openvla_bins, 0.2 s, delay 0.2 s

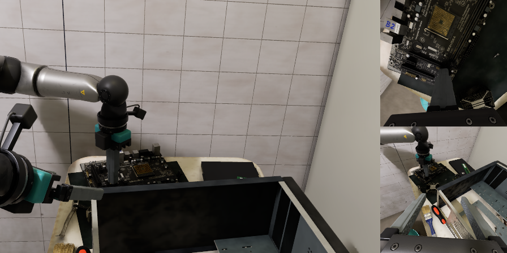R -185 92 677, 28 18 94, 91 26 -32, 80. L -188 125 1054, -8 89 44, 80 32 -51, 0. Camera 636, 8 -89 -45

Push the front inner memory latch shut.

128 128 128 128 128 128 255 131 127 128 128 128 128 1
